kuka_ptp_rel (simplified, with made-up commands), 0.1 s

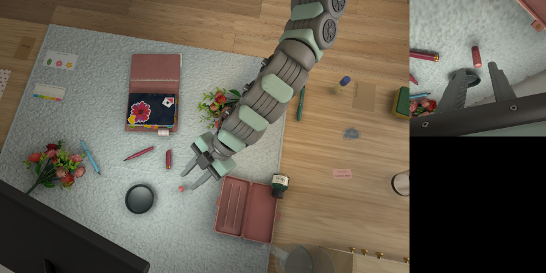R joints 16 -2 -22 24 -60 -17 25, 588 -93 78, 48 -43 -76, 66 75 0, 34. Torso joints 498. Base. Camera 684 -30 891, -26 -6 -96, -19 98 -1

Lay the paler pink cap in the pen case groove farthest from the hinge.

; hold
